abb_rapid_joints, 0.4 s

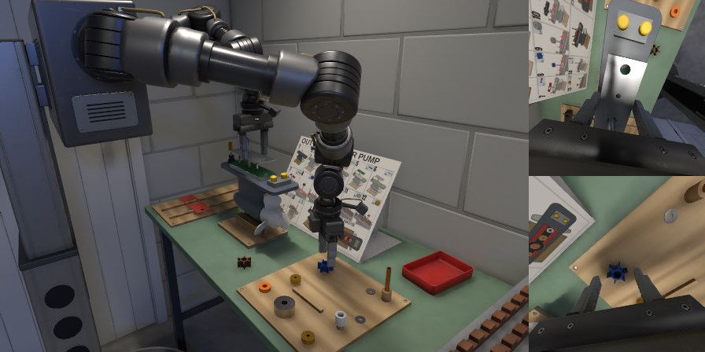R joints 78 39 -124 86 -48 -7 -18, 487 -355 45, 0 0 -100, -41 -91 0, 58. L joints 102 -12 -111 89 -67 12 103, 450 -71 266, 0 0 -100, -100 -3 0, 58. Torso joints 855. Base. Camera -77 -959 560, 50 80 -34, 84 -54 -3
T_ROB_R: MoveAbsJ [77.9,39.1,-124.0,86.5,-48.0,-7.3,-18.4], vmax, fine, tool0;
T_ROB_R: g_MoveTo 57.9;
T_ROB_L: MoveAbsJ [101.6,-12.2,-110.9,88.9,-66.7,11.8,103.2], vmax, fine, tool0;
T_ROB_L: g_MoveTo 57.7;
Set_torso [854.8];
Set_base [0.0,0.0,0.0];

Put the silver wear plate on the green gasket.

T_ROB_R: MoveAbsJ [77.9,39.1,-124.0,86.5,-48.0,-7.4,-18.4], vmax, fine, tool0;
T_ROB_L: MoveAbsJ [100.4,-12.5,-111.7,88.4,-66.3,10.8,102.9], vmax, fine, tool0;
T_ROB_L: g_MoveTo 48.2;
